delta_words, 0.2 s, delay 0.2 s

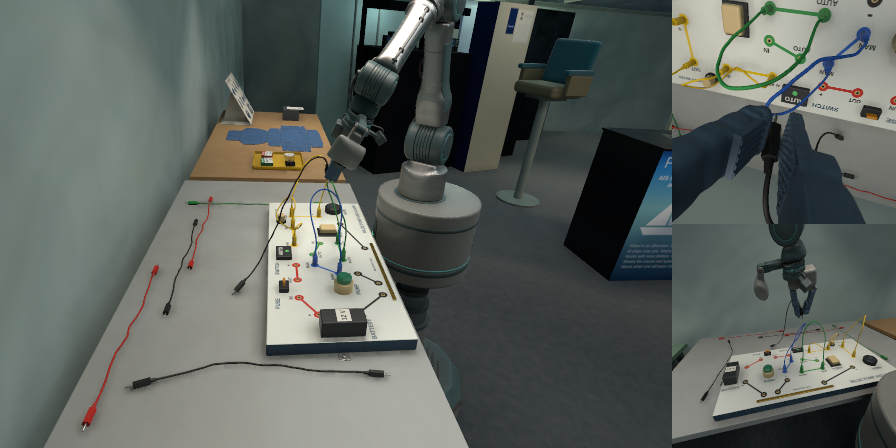R 16 349 997, -33 93 18, -7 16 -98, 12. Base. Camera 629, 3 44 90, 100 -7 0

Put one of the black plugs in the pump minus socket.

R right 75 down 43 near 55 tipnear 7 cw 10 tipleft 8 close 3 B500500500
